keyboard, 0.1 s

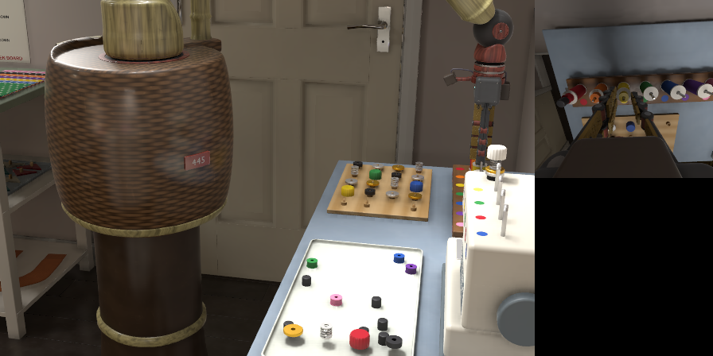R 475 505 1558, 0 100 0, -24 -1 -97, 29. Base. Camera 608, 0 34 94, 100 1 0

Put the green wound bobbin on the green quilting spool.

> a5 r14 s4 z3
